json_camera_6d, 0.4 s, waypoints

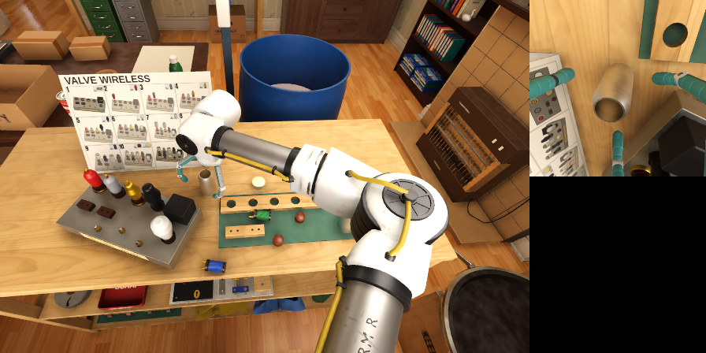R -179 11 747, -28 48 83, -39 74 -55, 107, tips 0 -68 199, 49 28 200, -48 28 199. Base. Camera 674, 4 -60 -80
{"arm": {"position": [-0.179, 0.011, 0.747], "rotation": [0.877, 0.479, 0.026, -0.387, 0.738, -0.553], "gripper": 0.107, "thumb": [0.000, -0.068, 0.199], "index": [0.049, 0.028, 0.200], "middle": [-0.048, 0.028, 0.199]}, "base": [0.000, 0.000, 0.000]}

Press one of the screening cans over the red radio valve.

{"arm": {"position": [-0.178, 0.004, 0.747], "rotation": [0.923, 0.332, -0.195, -0.383, 0.731, -0.566], "gripper": 0.102, "thumb": [0.000, -0.060, 0.199], "index": [0.049, 0.028, 0.200], "middle": [-0.048, 0.028, 0.199]}, "base": [0.000, 0.001, 0.000]}
